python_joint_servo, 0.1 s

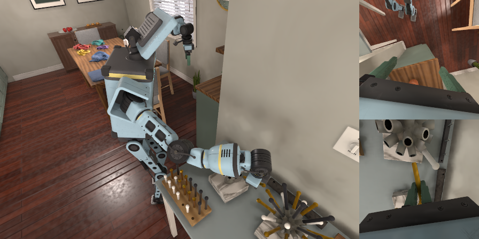R joints 66 47 -19 47 56 -96 28, 541 -574 988, 18 18 -97, 69 67 26, 11. L joints -12 128 40 120 126 -83 48, 341 291 1216, 0 0 -100, 0 100 0, 110. Torso joints 507. Base. Camera 215 -1002 1742, 2 77 -64, 100 -7 -6
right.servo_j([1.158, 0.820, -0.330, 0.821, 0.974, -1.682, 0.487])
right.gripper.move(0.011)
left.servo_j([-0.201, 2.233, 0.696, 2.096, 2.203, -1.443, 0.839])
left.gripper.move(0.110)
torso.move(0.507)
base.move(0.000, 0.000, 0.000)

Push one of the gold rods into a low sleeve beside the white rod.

right.servo_j([1.171, 0.814, -0.336, 0.798, 0.971, -1.692, 0.479])
right.gripper.move(0.000)
